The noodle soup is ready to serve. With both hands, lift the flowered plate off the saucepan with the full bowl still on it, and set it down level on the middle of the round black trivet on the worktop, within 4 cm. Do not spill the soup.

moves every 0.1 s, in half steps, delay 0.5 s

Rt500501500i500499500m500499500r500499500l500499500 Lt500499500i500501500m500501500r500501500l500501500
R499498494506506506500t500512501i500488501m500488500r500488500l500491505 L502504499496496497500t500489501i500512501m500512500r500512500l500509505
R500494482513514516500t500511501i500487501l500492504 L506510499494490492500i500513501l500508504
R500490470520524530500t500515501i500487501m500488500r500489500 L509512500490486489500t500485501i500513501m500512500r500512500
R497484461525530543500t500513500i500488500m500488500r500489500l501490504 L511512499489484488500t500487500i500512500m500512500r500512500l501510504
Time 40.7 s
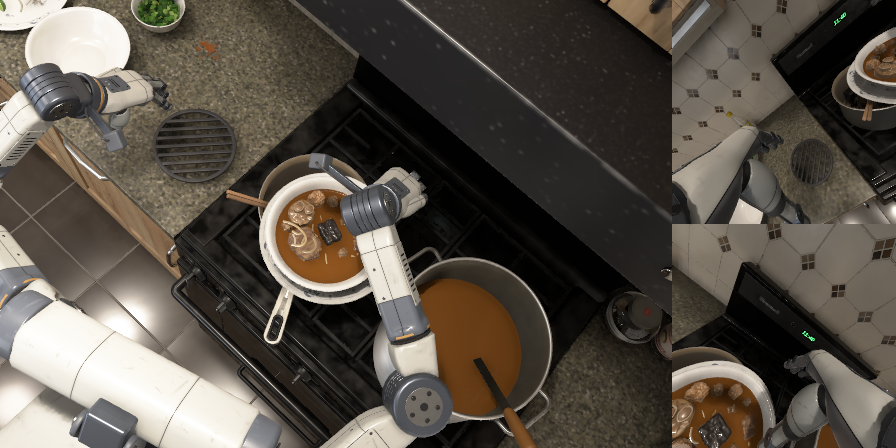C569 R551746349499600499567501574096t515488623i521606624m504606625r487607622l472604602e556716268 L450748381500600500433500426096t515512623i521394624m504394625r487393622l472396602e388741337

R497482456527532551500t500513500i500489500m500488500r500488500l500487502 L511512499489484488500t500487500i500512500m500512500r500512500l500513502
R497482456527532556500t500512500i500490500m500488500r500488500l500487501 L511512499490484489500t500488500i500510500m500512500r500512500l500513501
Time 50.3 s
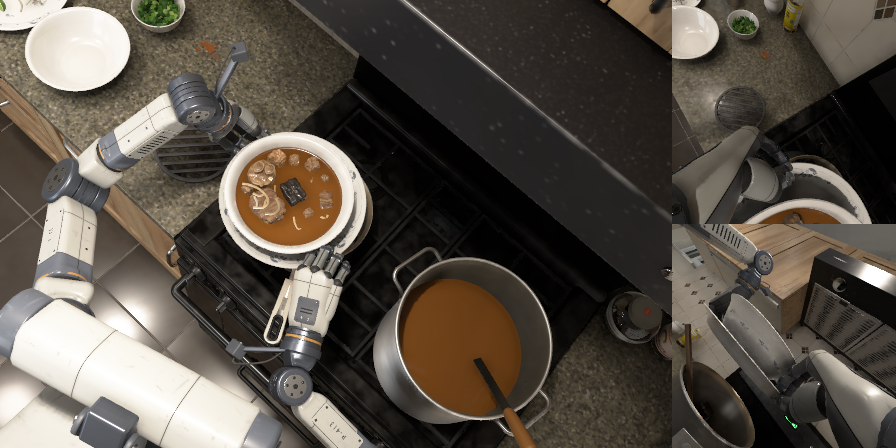C569 R525758331534552578495418557000t516540624i522553625m504554624r487549622l472551609e559768233 L500757384577560480537432437000t515460623i520446625m503449624r486450622l472451609e423750352

R440498523498492501500e473506551 L425496517498492501500
R440498523498492501500e472504549 L425496517500490500500
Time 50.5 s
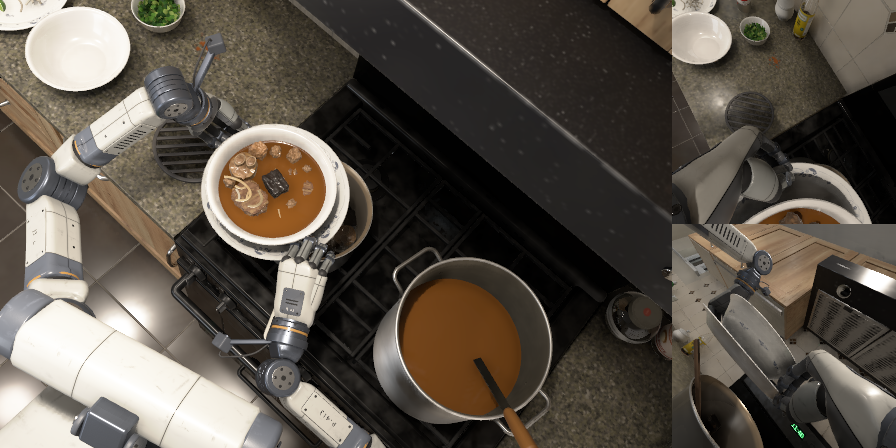C569 R520758334532552579494418557000t516540624i522553625m504554624r487549622l472551609e558769237 L494757386578560482538432438000t515460623i520446625m503449624r486450622l472451609e418749351

R440496523500492500500e468506546 L425496517500490500500t502469484r504511495l501500500e440470468
R445496520500494500500e468506542 L431494514500492500500e454478472
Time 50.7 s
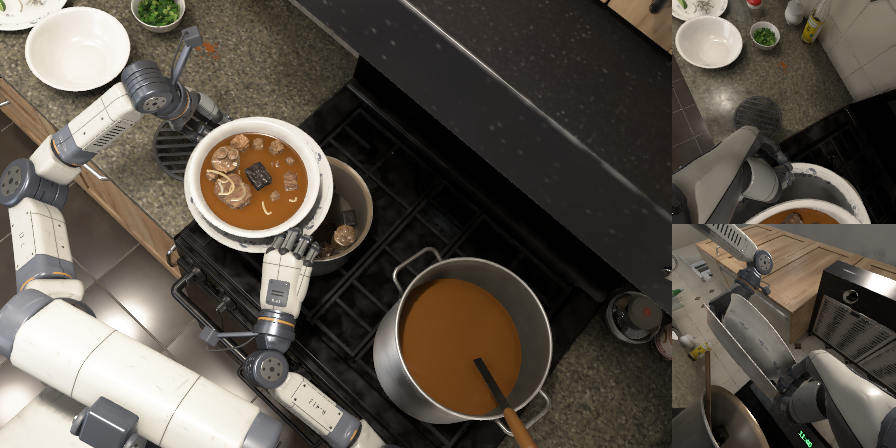C569 R513758337529552580492418557000t516540624i522553625m504554624r487549622l472551609e555771243 L486757388579560484540431439000t515460623i520446625m503449624r486450622l472451609e412748350

R445498520498492501500e467504540 L432494513500492500500e466496475
R449498518498492501500e469502535 L436494511500492500500
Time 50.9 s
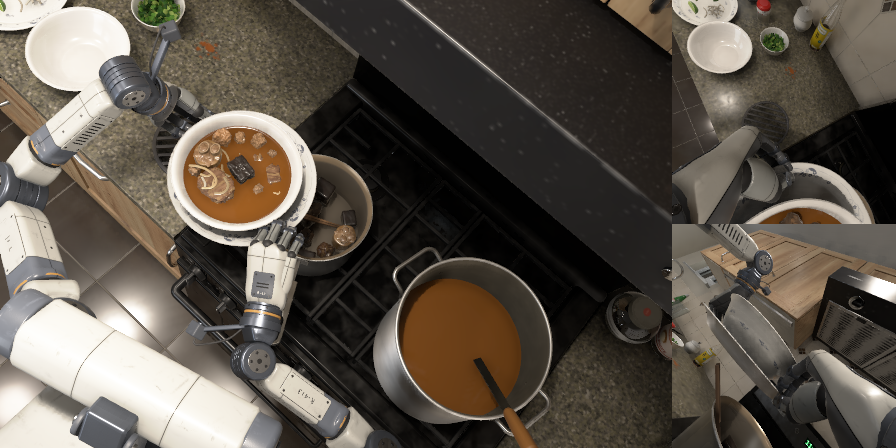C569 R506758340527552581490418556000t516540624i522553625m504554624r487549622l472551609e551772248 L478757391579560486541431440000t515460623i520446625m503449624r486450622l472451609e405746347

R448498516500494500500e468500533 L436496511500492500500r502510495
R449502515500494500500e467500531 L438500510500492500500
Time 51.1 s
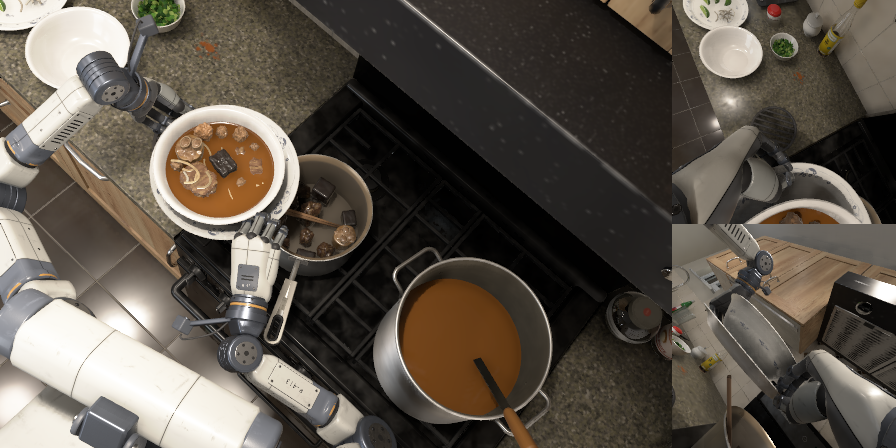C569 R500758343524553582489418556000t516540624i522553625m504554624r487549622l472551609e548773254 L469757393579560489543431442000t515460623i520446625m503449624r486450622l472451609e398743344

R452504516498494501500e468502526 L441504509500492500500
R457508516499494503500e470504520 L447506507500492500500
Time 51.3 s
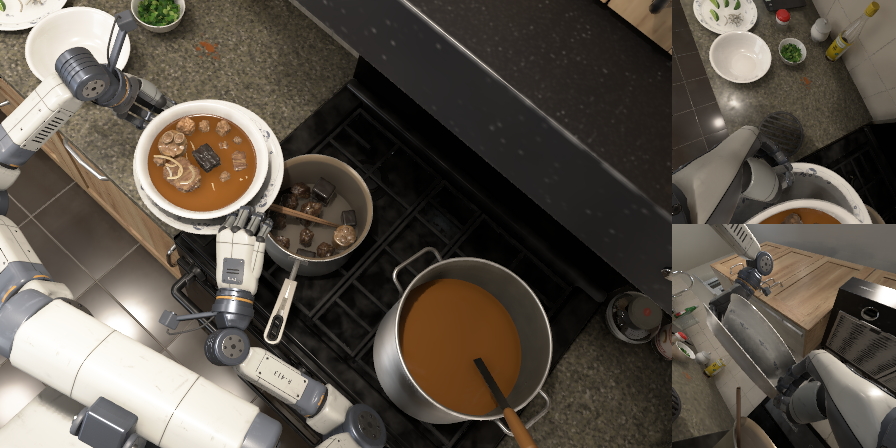C569 R493758345522552582487418556000t516540624i522553625m504554624r487549622l472551609e544774259 L462757394579560490545431443000t515460623i520447625m503449624r487450622l472451609e393741341

R461512512e474504516 L452508507498492501500
R464514510498496501500 L456512503498494501500
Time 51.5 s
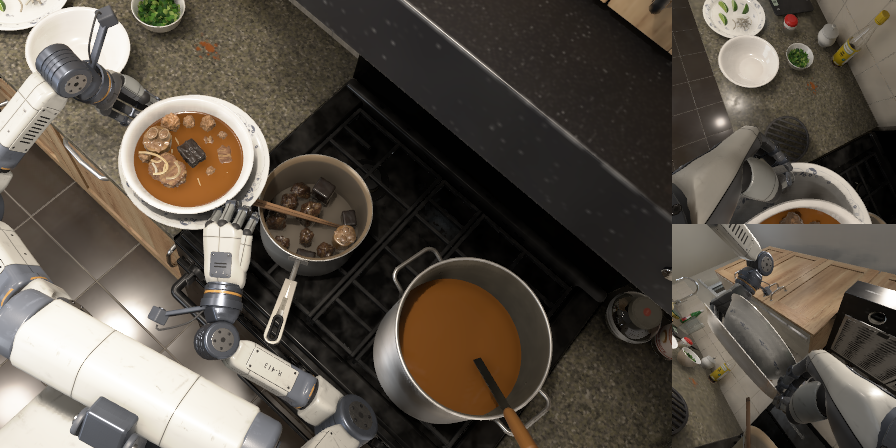C569 R488758348520552583486418555000t516540624i522553625m504554624r487549622l472551609e541774262 L455757396580560492546431444000t515460623i520447625m503449624r487450622l472451609e391743338

R466512509500496500500 L461512503500494500500
R470512507498496501500 L467512502
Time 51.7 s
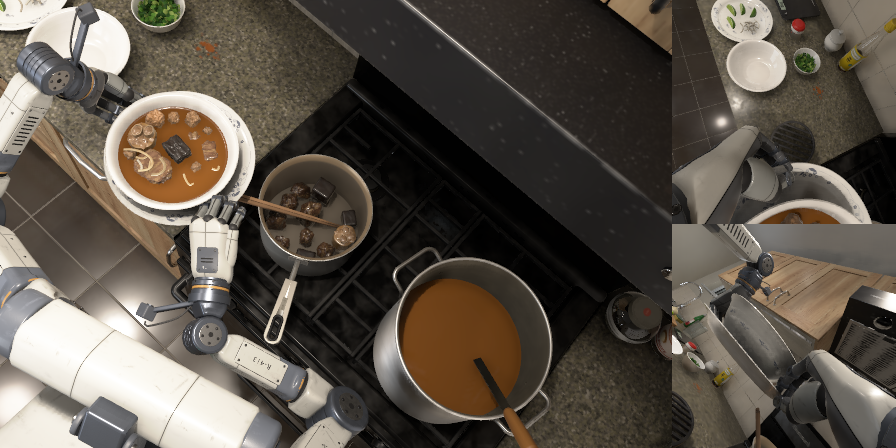C569 R482759350518552583484418555000t516540624i522553625m504554624r487549622l472551609e537774265 L448758397580560494547431445000t515460623i520447625m503449624r487450622l472451609e390747337

R476510506498496501500 L471508502500496500500
R481506503 L480506501
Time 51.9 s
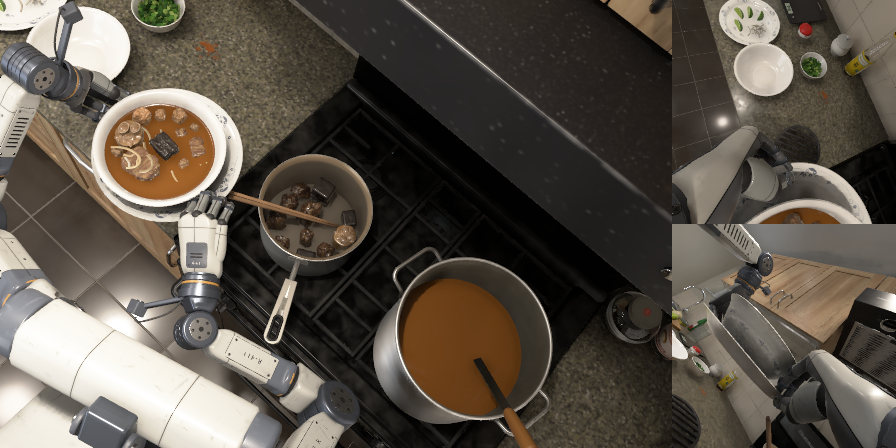C569 R477760352516552584484418555000t516540624i522553625m504554624r487549622l472551609e533775268 L442759398580560496549431446000t515460623i520447625m503449624r487450622l472451609e390750335

R488504502 L487502500500496500500
R493500499 L493498499
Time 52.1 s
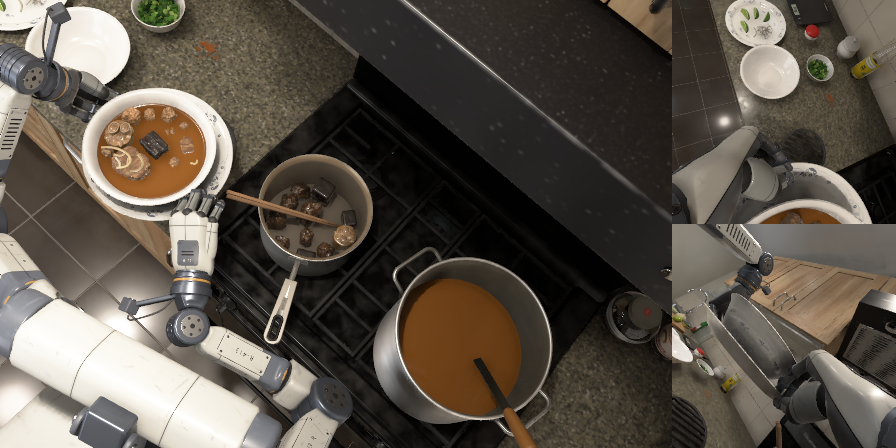C569 R474762353515552584483418554000t516540624i522553625m504554624r487549622l472551609e531775269 L438761399580560497550431447000t515460623i520447625m503449624r487450622l472451609e390752334

hold
hold
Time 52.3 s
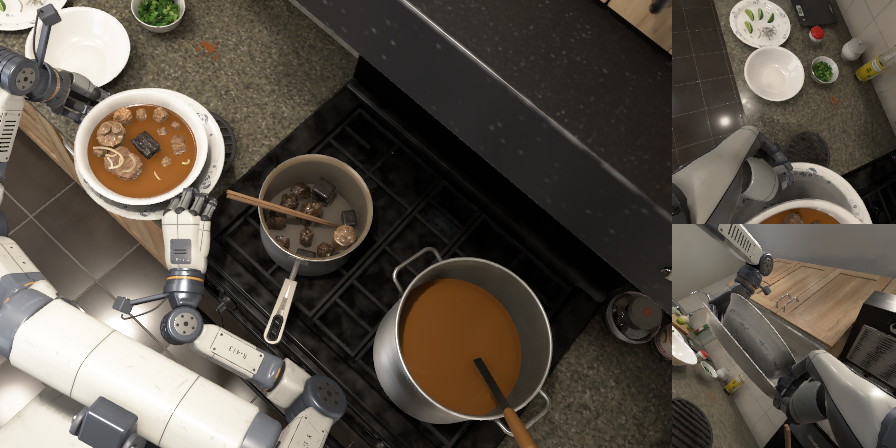C569 R470763354514553584482418554000t516540624i522553625m504553624r487549622l472551609e528776270 L434762400580560498550431447000t515460623i520446625m503449624r487450622l472451609e390754333

hold
R499502498e502502504 L501500497t501469484r503511494e498502501
